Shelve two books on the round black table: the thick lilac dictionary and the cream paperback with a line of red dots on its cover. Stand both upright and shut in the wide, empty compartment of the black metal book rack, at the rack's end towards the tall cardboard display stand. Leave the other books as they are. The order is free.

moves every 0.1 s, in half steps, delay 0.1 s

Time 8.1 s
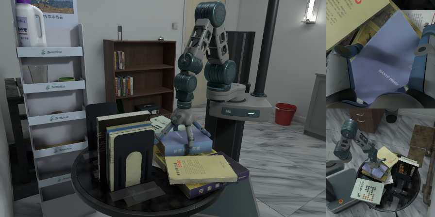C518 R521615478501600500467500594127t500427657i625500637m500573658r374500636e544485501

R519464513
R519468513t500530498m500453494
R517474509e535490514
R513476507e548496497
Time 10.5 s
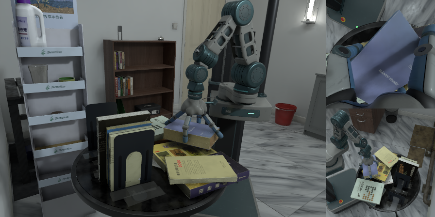C518 R532607486500600500459500409127t500427657i625500637m500573658r374500636e571483502

R500494500500412500500
R500494502500428500500
R500498502500450500500e502504500
R500516500500476502500
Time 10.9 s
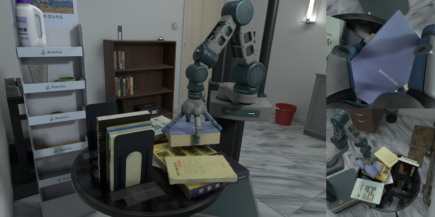C518 R532607486500600500521500402127t500427657i625500637m500573658r374500636e571483502

R502534500
R500538500e473520486
R500528502e477520489
R502510500e490510495
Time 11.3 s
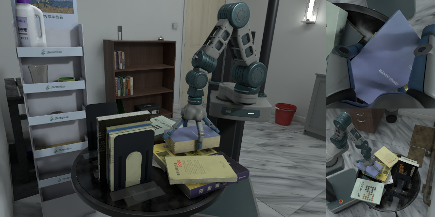C518 R532614486500600500532500405127t500427657i625500637m500573658r374500636e566486500

Re496506496
Rt500530499m500455495
R500500502
R500494500500504500500
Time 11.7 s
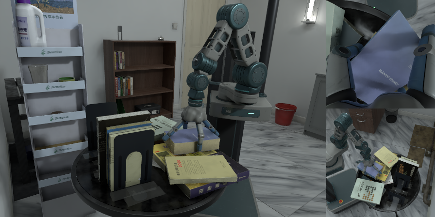C518 R532615486498600499532499405127t500427657i625500637m500573658r374500636e566487500

hold
hold
hold
hold
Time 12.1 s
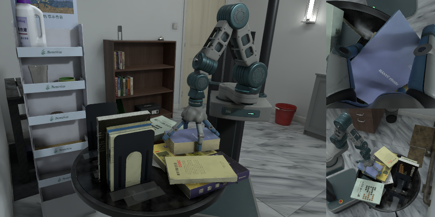C518 R532615486497600498530499405127t500427657i625500637m500573658r374500636e566486500

R500500500500496500500t500517501i496500504m500475500r504500504
Rt500502500i499500500m500498500r500500501
R500500500t500498500m500502500
Rt500496500m500504500
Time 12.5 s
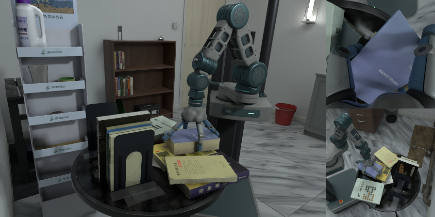C518 R532615486497600498531499405130t500426657i626500637m500575658r373500636e566486500

Rt500491500m500507500
Rt500492500m500508500r502500502
Rt500496500i499500501m500504500
hold
